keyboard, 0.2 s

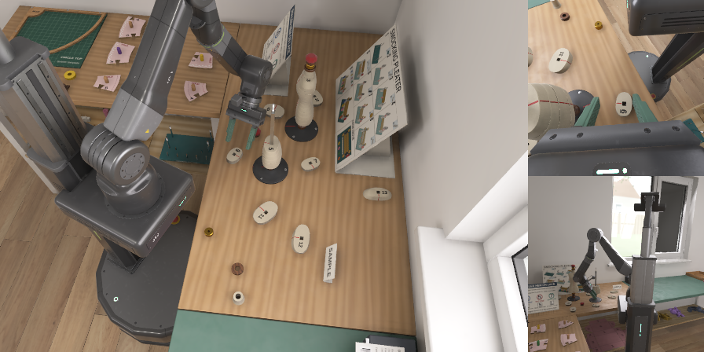R -66 1010 778, -25 81 -53, -90 0 43, 59. Base. Camera 1096, 1 84 54, 100 -1 0

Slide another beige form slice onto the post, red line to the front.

> a1 f24 w16 k7 e5 j4
